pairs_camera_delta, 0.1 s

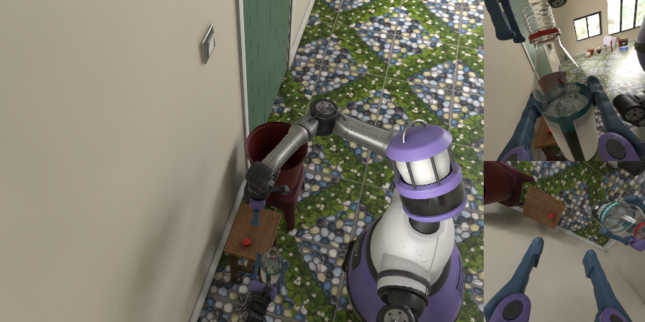R 48 161 1554, -3 56 83, -11 82 -56, 70. L 102 333 1575, 34 -79 51, 94 26 -22, 75. Camera 2177, -4 -56 -83

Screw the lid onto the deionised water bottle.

R: position x=-8 y=-1 z=+49 rotation rx=+0.2 ry=-1.6 rz=-0.2 | L: position x=+0 y=-1 z=-1 rotation rx=+0.1 ry=+0.0 rz=+0.1 grip=-10
